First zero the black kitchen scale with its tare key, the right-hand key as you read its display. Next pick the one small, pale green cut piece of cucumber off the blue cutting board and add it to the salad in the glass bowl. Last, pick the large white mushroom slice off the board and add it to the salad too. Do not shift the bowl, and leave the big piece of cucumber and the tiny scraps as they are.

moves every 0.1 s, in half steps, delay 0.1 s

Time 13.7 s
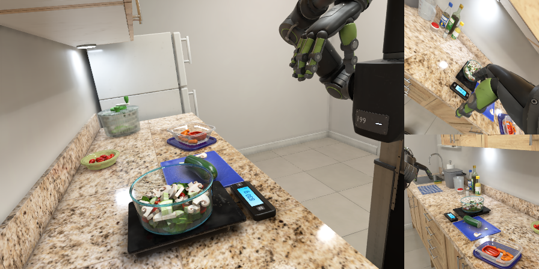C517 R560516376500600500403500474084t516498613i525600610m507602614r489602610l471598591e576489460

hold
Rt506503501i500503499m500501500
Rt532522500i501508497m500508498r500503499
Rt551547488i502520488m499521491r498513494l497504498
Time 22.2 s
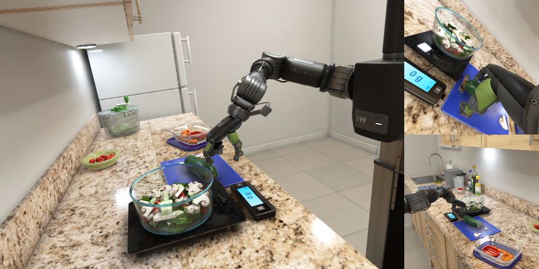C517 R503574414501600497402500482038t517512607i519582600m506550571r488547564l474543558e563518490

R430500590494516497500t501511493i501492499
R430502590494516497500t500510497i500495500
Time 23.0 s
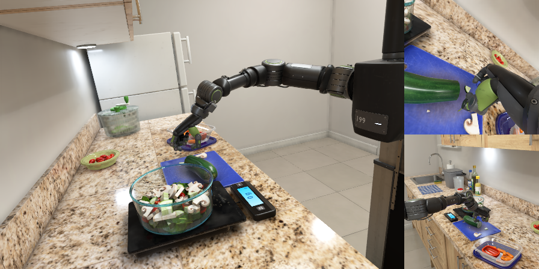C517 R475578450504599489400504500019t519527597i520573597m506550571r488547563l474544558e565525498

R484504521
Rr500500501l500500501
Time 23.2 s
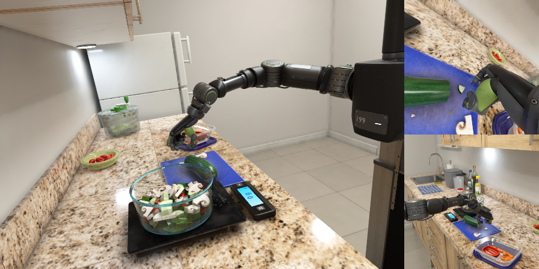C517 R472579454504599488400504503016t519529597i520571597m506550570r488546563l474544557e565526497

R502498498500500502500
hold
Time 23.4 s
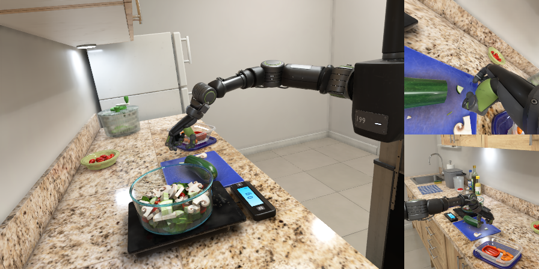C517 R471579454503599488400504503018t519528597i520573597m506550571r488546564l474544558e564526497

hold
R499516492
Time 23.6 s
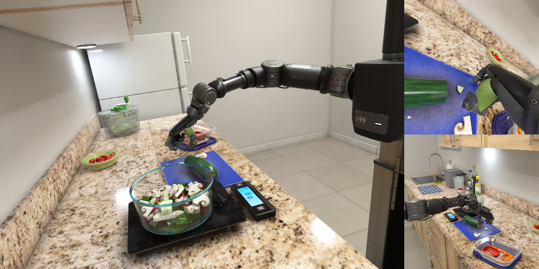C517 R471579454503599488400503503018t518528597i520573597m506550571r488546564l474544558e564526497

R497534486
R495544484
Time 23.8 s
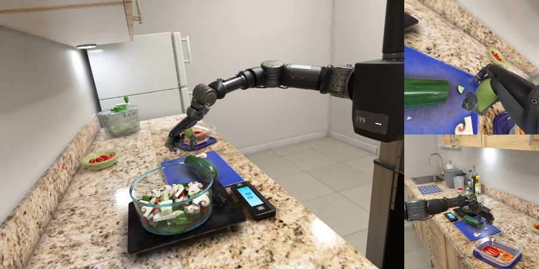C517 R471581453503599488400503503018t518528597i520573597m506550571r488546564l474544558e564526497

R497538488500502500500
R501532492
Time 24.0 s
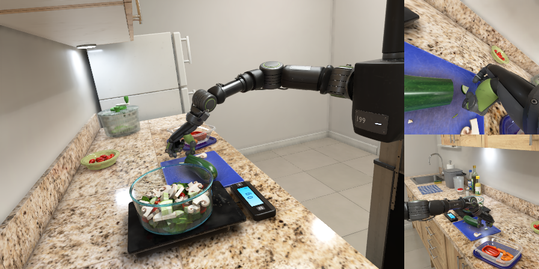C517 R470586452503599488400504503018t518528597i520573597m506550571r488546564l474544558e563528495

R502524496
R502522498
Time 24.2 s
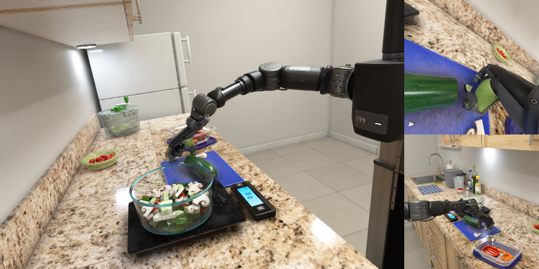C517 R470589451503599488400504504018t518528597i520573597m506550571r488546564l474544558e562528494

R502518498
R502512498
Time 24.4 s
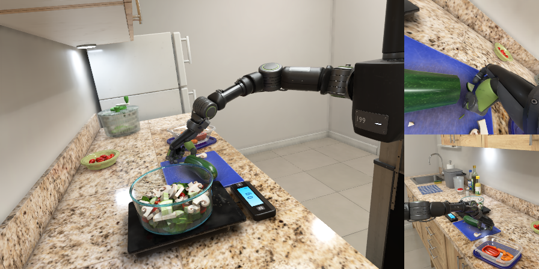C517 R470591451503599488400504504018t518528597i520573597m506550571r488546564l474544558e562529494

R502504498
hold
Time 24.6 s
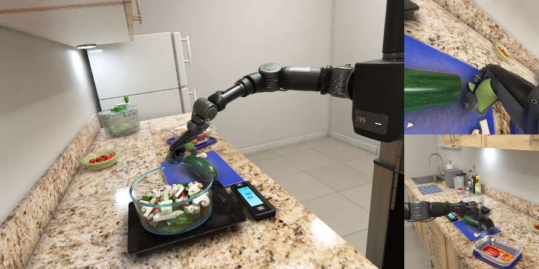C517 R470592451503599487400503504018t518528597i520573597m506550571r488546564l474544558e562529494

Rt500499500i500500501
hold
Rt500505500i500496500
R502504498t500505500
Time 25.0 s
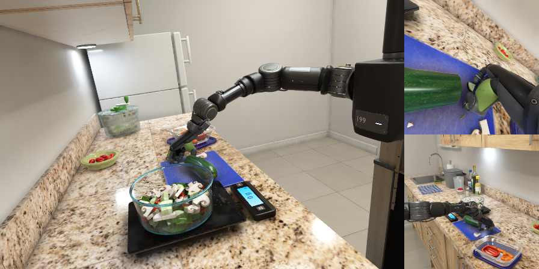C517 R470592451503599487400503504018t518527597i520573597m506550571r488546564l474544558e562529494

Ri500496500
Ri501496500
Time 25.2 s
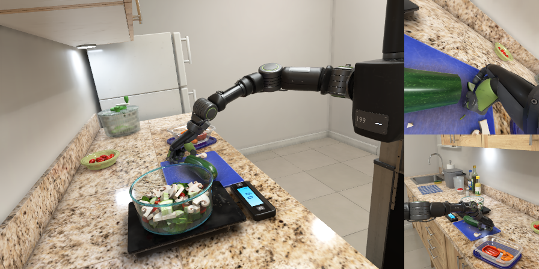C517 R470592451503599487400503504014t519530597i520571597m506550571r488546564l474544558e562530494

R502500498i501496500
R502492498t500502501i501496500
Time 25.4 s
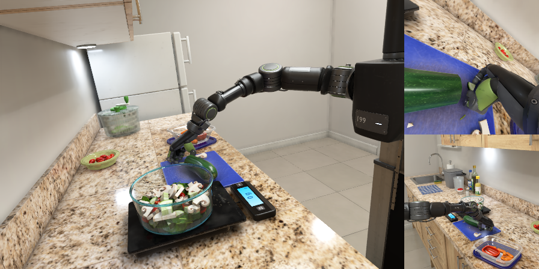C517 R470592451503599487400503504012t519532597i521569597m506550571r488546564l474544558e562530494

R502482498t500502501i500496500
R502472498t500499500i500499500m500500499
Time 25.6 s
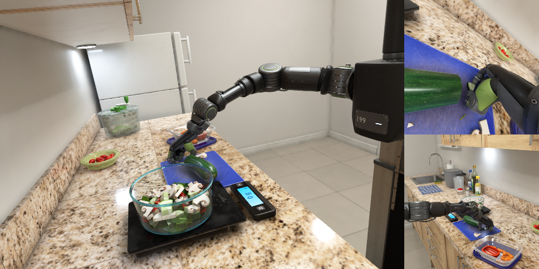C517 R470592451503599488400504504010t519532597i521567597m506550571r488546564l474544558e562529494

R504462498t500501498i500499499m500500498r500500498l500500498e505494507
R504458498i500499499m500499497l501500498e505496507
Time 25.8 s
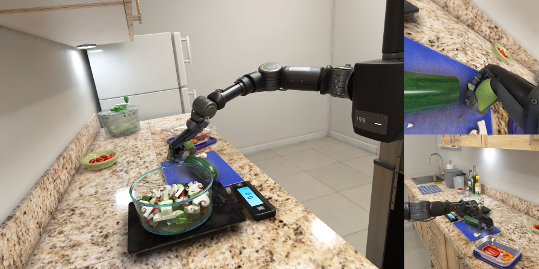C517 R470590451503599488400504504009t519533598i521566597m506550571r488546564l474544558e562529494

R502466500t500503499i500497499r500500498
R502480500t500502500i500498500m500500497r500500498l501500498
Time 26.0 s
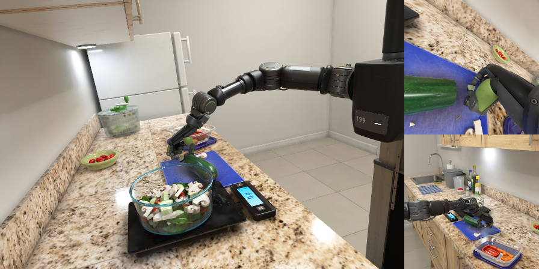C517 R470586451503599488400504504009t519533597i521565597m506550569r488547562l474544557e562528495

R502492498r500500498l500500498
Rt500501501i500499500m500501503r500500502l499500502
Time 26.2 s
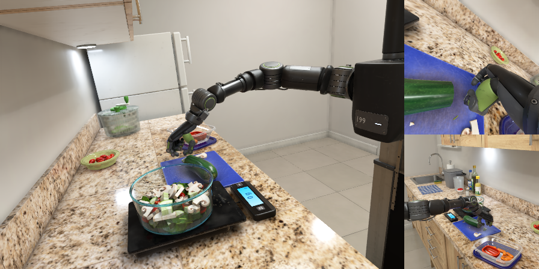C517 R470583451503599488400504504006t519534596i521564596m506549568r488547561l475544556e563528495

Rt500503501i501496499
Rt500504500l500500503
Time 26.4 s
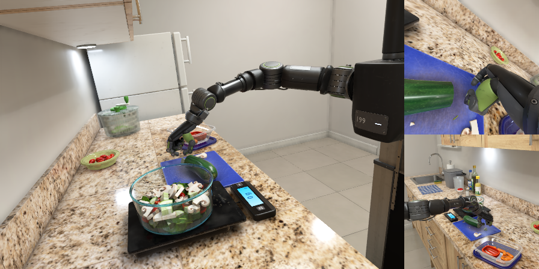C517 R470583451503599488400504504006t519535597i521563597m506550567r488546561l474544555e563528495

Rt500504500i501496499
Rt500504500i501496499
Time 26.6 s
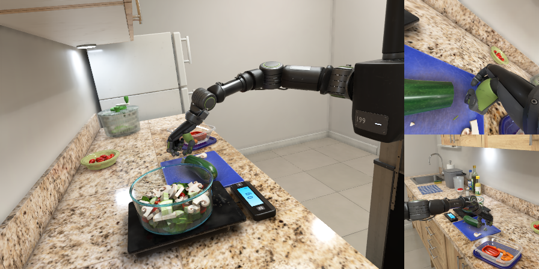C517 R470583451503599488400504504003t519537597i522561596m506550570r488546563l474544558e563528495

Rt500504500i500496499
Rt500504500
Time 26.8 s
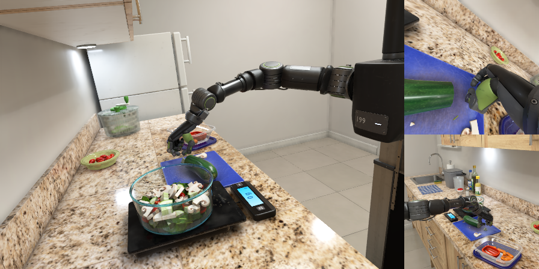C517 R470583451503599488400504504000t519539597i523559595m506550571r488547563l474544558e563528495

Rt500504500
Rt500504499
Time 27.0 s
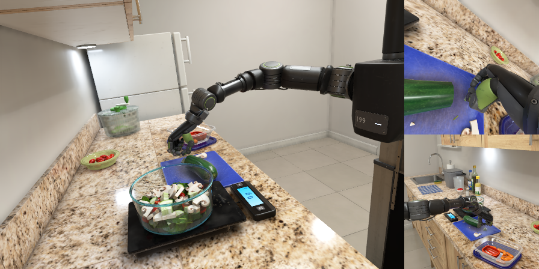C517 R470583451503599488400504504000t519541597i522557595m506550571r488547563l474544558e563528495

Rt500502498i500498499m500500499l500500499
Rm500500498r500500498l500500498
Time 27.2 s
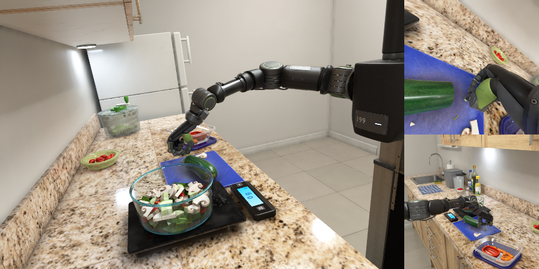C517 R470583451503599488400504504000t519543598i522557595m506550571r488547563l474544558e563528495

Rm500500497
Rt500502499r500500498l500500498
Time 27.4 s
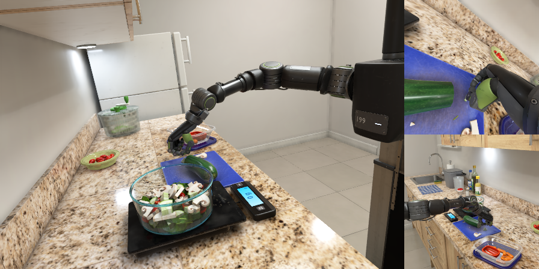C517 R470583451503599488400504504000t518543597i522556595m506550570r488547563l474544557e563528495

Rm500500498r500500498l500500498
R502498500502498502500r500500498
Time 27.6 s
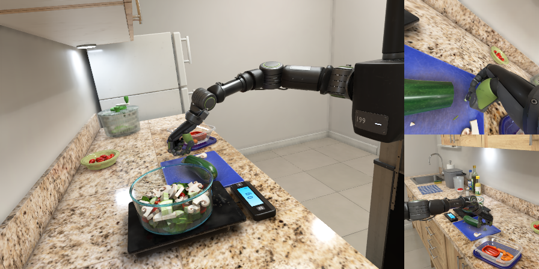C517 R470583451503599488400504504000t518542597i522556595m506550568r488547561l474544556e563528495

R502496500502490502500t500498500i499503501r500500499l501500500
R502496500502480502500t500492501i498510502m500500502r500500502l500500502
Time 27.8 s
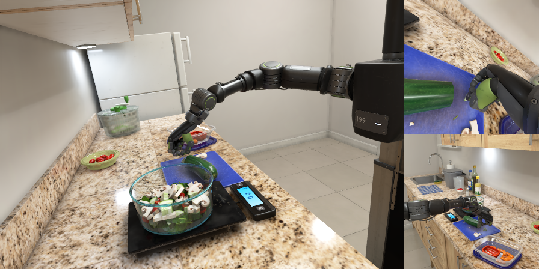C517 R470583451503599488400503503000t518542597i522556595m506550567r488547560l474544555e563528495

R504496500504472504500t500488501i498514502r500500504l500500503
R504496502506466505500r500500502l500500501
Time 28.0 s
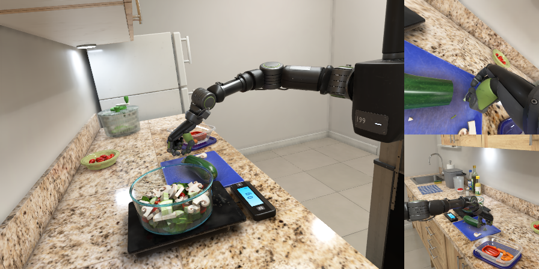C517 R470583451503599489400502495002t518539597i522562596m506550568r488547561l475544556e563528495

R504494502506462505500t500493501m500500502r500500502l500500501
R504494502506462505500t500497500l500500501
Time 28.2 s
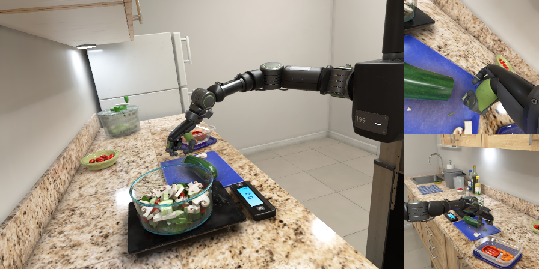C517 R470583452502600492402501483012t518532598i521569597m506550569r488547563l474544557e563528496

R504494502504460504500
R504494502504460504500
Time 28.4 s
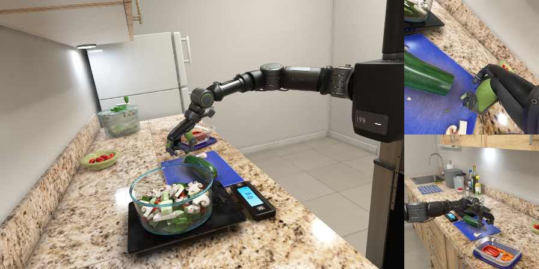C517 R470583452502600494405500470014t518530598i520570597m506550570r488546564l474544558e564529497

R504494502505460507500
R506494503505462507500
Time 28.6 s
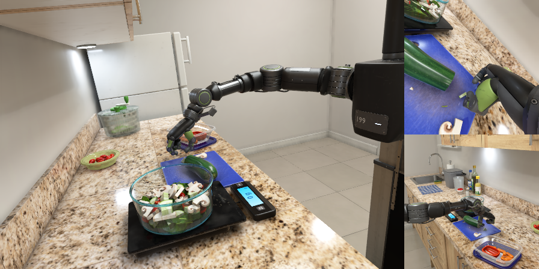C517 R470582452501600495410499456014t518530598i520570597m506550570r488546564l474544558e564530497

R506494503506462505500
R504494502506462505500
